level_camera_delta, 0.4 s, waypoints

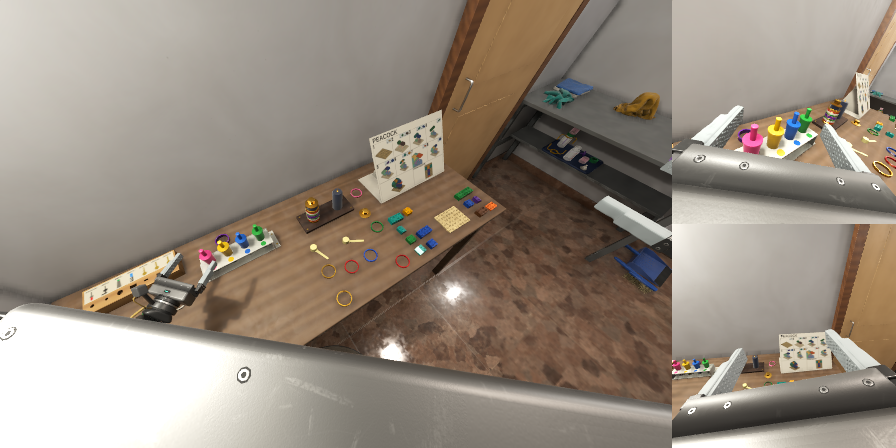R 441 232 227, -41 7 91, 88 -24 41, 110. L -430 629 298, 22 6 97, 97 0 -22, 108. Base. Head 8 55. Camera 817, 0 82 57, 100 0 0

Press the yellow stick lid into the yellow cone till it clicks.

R500500500 L499497497500500500502 B500500500 E499500
